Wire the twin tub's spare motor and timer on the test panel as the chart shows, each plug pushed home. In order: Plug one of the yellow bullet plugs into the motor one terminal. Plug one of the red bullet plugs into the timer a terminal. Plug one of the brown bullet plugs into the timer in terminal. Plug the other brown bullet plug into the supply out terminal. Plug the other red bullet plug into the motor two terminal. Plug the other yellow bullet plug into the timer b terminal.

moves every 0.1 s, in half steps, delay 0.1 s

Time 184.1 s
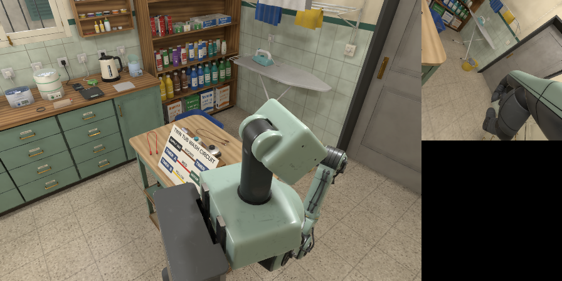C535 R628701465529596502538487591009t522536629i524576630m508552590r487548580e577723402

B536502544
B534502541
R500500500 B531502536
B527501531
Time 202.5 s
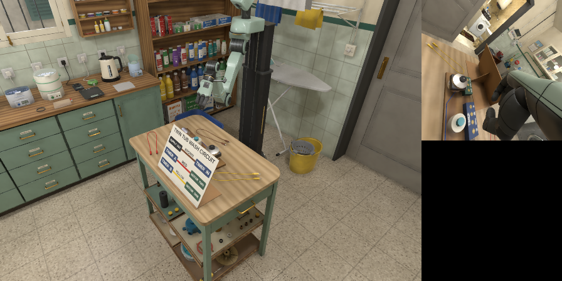C535 R487701618472596492484487402009t522536629i524576630m508552590r487548580e523723691

B500500500
B505500496
B517500485
B530499475
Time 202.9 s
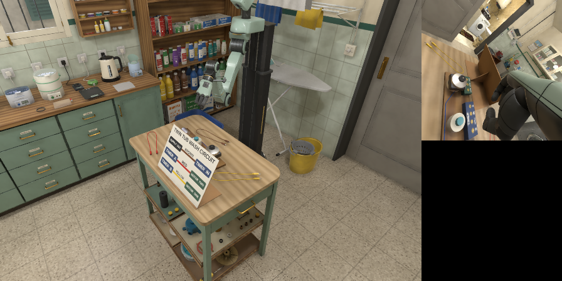C535 R485700618471595492483486402009t522536629i524576630m508552590r487548580e522723690

B536499471
R490504499 B533499474
B523500482
R510494503
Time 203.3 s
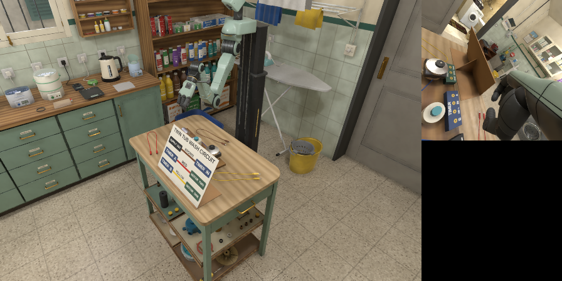C535 R458701618472596495474487404009t522536629i524576630m508552590r487548580e504723688

hold
hold
hold
R494504499
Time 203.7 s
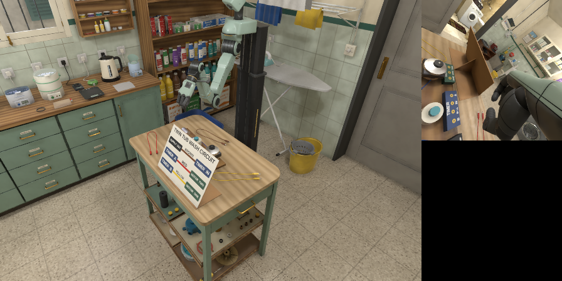C535 R459700618471596494474487404009t522536629i524576630m508552590r487548580e501723687

hold
hold
hold
hold
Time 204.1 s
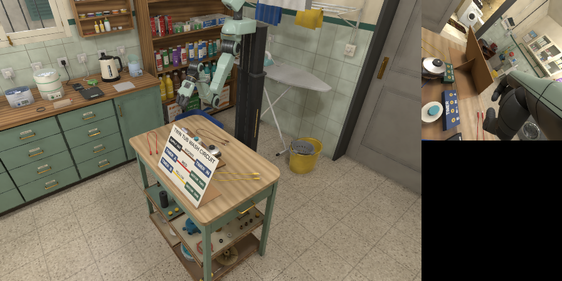C535 R458701619471596495474487404009t522536629i524576630m508552590r487548580e501723687

hold
R507502495498500498500
R518502489496500497500
R529502480494500497500
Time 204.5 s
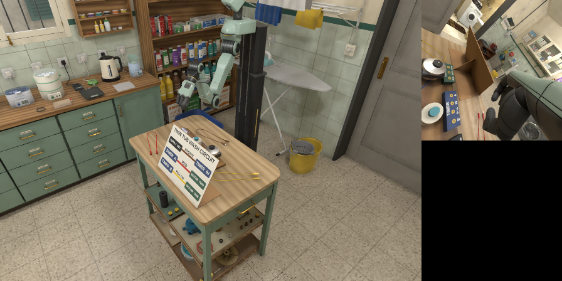C535 R459701618472596494474486405009t522536629i524576630m508552590r487548580e501723687

R541506472491498495500
R554510464489498492500
R567510455487500490500
R579510447486500488500
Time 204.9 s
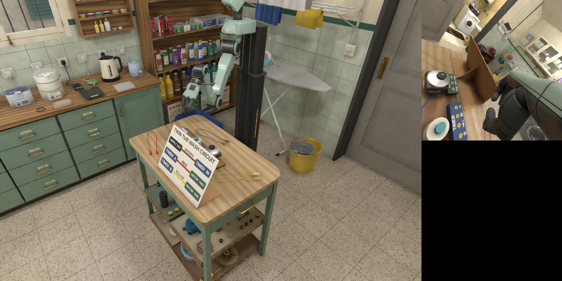C535 R470702610477596487473481406009t522536629i524576630m508552590r487548580e506725687

R585512442486500486500
R588514440488500484500
R588512440492500485500
R588512440494502485500
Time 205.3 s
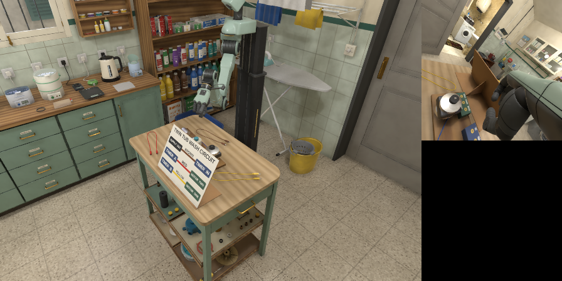C535 R489705596487597478470475408009t522536629i524576630m508552590r487548580e516727685

R588512438496502483500
R588512438496500483500
R588512438497500481500
R588514440499500482500
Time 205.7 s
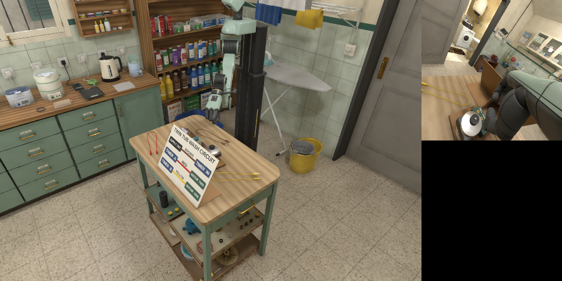C535 R509708582499597476466477409009t522536629i524576630m508552590r487548580e525725680

R586512440498500484500
R586512440499500482500
R588512440501500482500
R588512438501500480500
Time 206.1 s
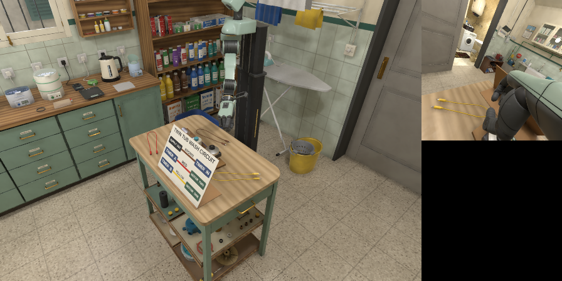C535 R529711568512596476463482409009t522536629i524576630m508552590r487548580e532721674

R586512440501500480500
R579512445503498480500
R570510450503498482500
R557506458502498486500
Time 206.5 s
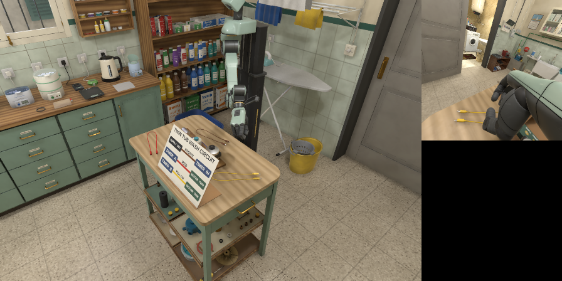C535 R548714555526594479462490408009t522536629i524576630m508552590r487548580e538714667

R543506468502498488500
R530504478501498490500
R516502486
R507498495498500498500
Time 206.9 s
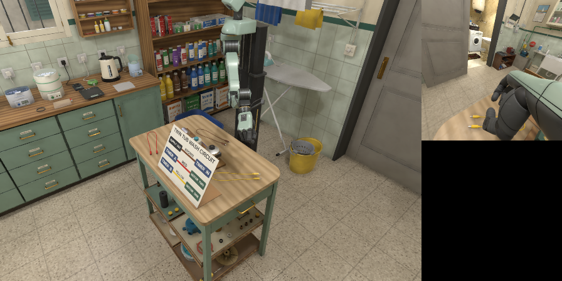C535 R558715548534592482463495407009t522536629i524576630m508552590r487548580e541709663

hold
hold
R498500500
hold
hold
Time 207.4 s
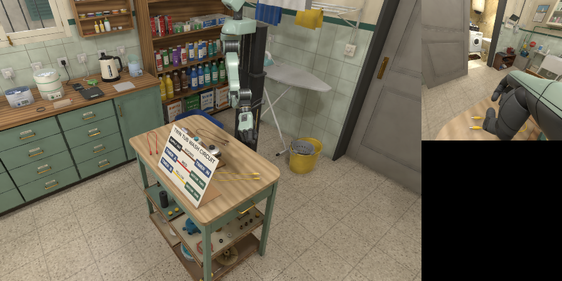C535 R558715547535592481463495407009t522536629i524576630m508552590r487548580e542708662

hold
R500506500e500506500
R500518500e500518500
R500530500e500530500
R500538500e500538500
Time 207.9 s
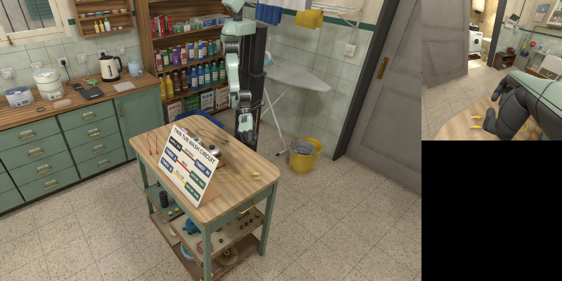C535 R558718547535592481463495407009t522536629i524576630m508552590r487548580e542710662

R500548502e500544502
R500550502e499544504
R500542500e500540502
R500534500e500536498
